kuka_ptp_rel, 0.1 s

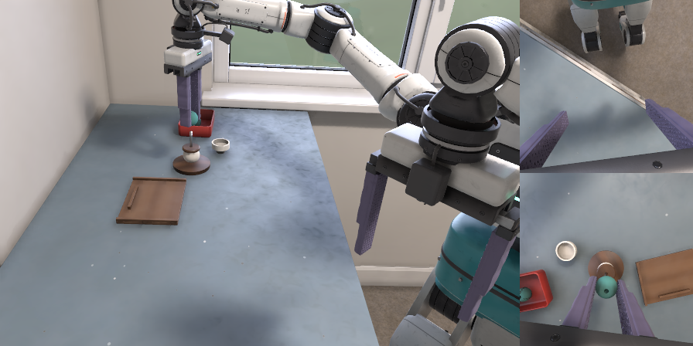R joints 37 113 -36 70 -74 99 -149, 236 -707 129, 0 0 -100, 90 44 0, 33. L joints 117 -1 -82 80 -64 101 -95, 365 -74 193, 0 0 -100, 0 100 0, 128. Torso joints 215. Base. Camera 782 77 555, -61 -61 -51, -73 68 6

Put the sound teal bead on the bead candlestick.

R: PTP_REL {A1 0.35, A2 0.05, A3 -0.78, A4 0.39, A5 0.13, A6 -0.49, A7 0.12}
R: GRIP(0.3)
